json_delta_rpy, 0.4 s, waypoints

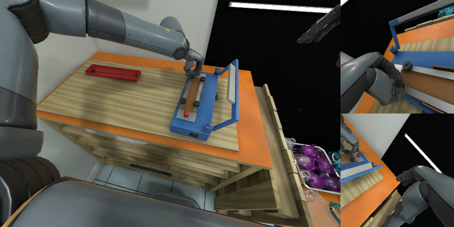R 522 -304 320, 0 0 -100, 97 26 0, 96, tips 17 -13 122, 29 106 123, 6 107 125, -18 107 121. L 636 14 112, 0 1 -100, -69 72 0, 15, tips 17 -30 123, 25 -61 124, 6 -62 124, -14 -43 56. Base. Camera 123 14 482, 59 12 -80, 19 -98 0

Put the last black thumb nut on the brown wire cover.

{"right": {"position": {"x": 0.5, "y": 0.2, "z": -0.3}, "rotation": {"roll": -0.1, "pitch": 0.0, "yaw": 0.0}, "thumb": {"thumb_x": -0.1, "thumb_y": 0.1, "thumb_z": 0.0}, "index": {"index_x": 0.0, "index_y": -0.1, "index_z": 0.0}, "middle": {"middle_x": 0.0, "middle_y": -0.1, "middle_z": 0.0}, "ring": {"ring_x": 0.0, "ring_y": -0.1, "ring_z": 0.0}}, "left": {"position": {"x": 1.2, "y": 0.0, "z": 0.8}, "rotation": {"roll": 0.0, "pitch": 0.1, "yaw": -37.3}, "grip": 0.00, "thumb": {"thumb_x": 2.4, "thumb_y": -23.4, "thumb_z": -8.9}, "index": {"index_x": -1.0, "index_y": 12.4, "index_z": -4.5}, "middle": {"middle_x": 0.0, "middle_y": 10.7, "middle_z": -4.8}, "ring": {"ring_x": 0.2, "ring_y": 0.4, "ring_z": 0.4}}}
